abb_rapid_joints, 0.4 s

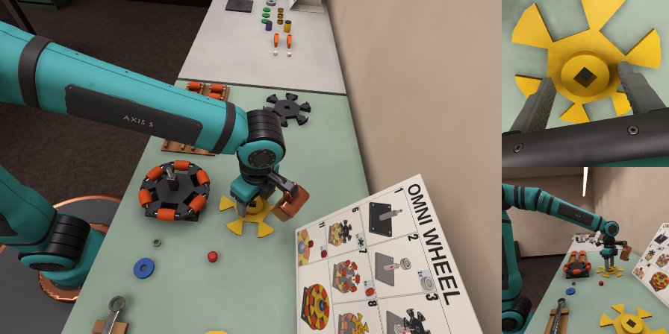R joints -5 -1 115 0 66 46, 617 51 29, 0 0 -100, 64 76 0, 70. Camera 590 -260 581, 3 60 -80, 100 2 5
MoveAbsJ [-5.3,-0.9,114.9,-0.1,65.7,45.5], vmax, fine, tool0;
g_MoveTo 69.6;

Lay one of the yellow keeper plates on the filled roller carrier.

MoveAbsJ [-5.2,-0.7,115.6,-0.1,64.7,45.5], vmax, fine, tool0;
